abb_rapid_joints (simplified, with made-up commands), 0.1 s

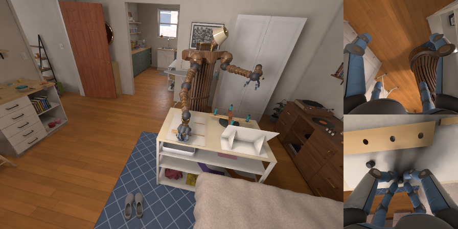R joints 46 75 -101 27 92 -72 -24, 749 -689 826, 1 0 -100, 99 10 1, 31, tips 0 -25 178, 24 0 178, 1 25 178, -25 0 178. L joints 6 86 86 126 -90 -95 30, 251 663 1080, 0 0 -100, 95 -31 0, 195, tips 0 110 179, 110 0 179, 0 -110 179, -110 0 179. Torso joints 364. Base. Camera 1700 -1247 1790, -78 34 -53, 37 93 6
T_ROB_R: MoveAbsJ [46.2,75.1,-101.0,26.7,92.5,-72.3,-24.3], v10, fine, tool0;
T_ROB_R: g_MoveTo 30.7;
T_ROB_R: Set_thumb [0.0,-25.0,178.4];
T_ROB_R: Set_index [24.4,-0.3,178.4];
T_ROB_R: Set_middle [0.6,25.3,178.4];
T_ROB_R: Set_ring [-24.8,-0.3,178.3];
T_ROB_L: MoveAbsJ [6.2,86.1,85.9,126.0,-90.0,-94.9,30.0], v10, fine, tool0;
T_ROB_L: g_MoveTo 195.4;
T_ROB_L: Set_thumb [0.0,109.7,178.8];
T_ROB_L: Set_index [109.8,0.0,178.8];
T_ROB_L: Set_middle [0.0,-109.8,178.8];
T_ROB_L: Set_ring [-109.8,0.0,178.8];
Set_torso [363.6];
Set_base [0.0,0.0,0.0];

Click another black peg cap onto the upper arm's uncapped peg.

T_ROB_R: MoveAbsJ [46.2,75.1,-101.0,26.7,92.5,-72.2,-24.2], v10, fine, tool0;
T_ROB_R: g_MoveTo 23.3;
T_ROB_R: Set_thumb [0.0,-21.0,178.5];
T_ROB_R: Set_index [20.4,-0.3,178.4];
T_ROB_R: Set_middle [-0.4,21.3,178.4];
T_ROB_R: Set_ring [-20.8,-0.3,178.3];
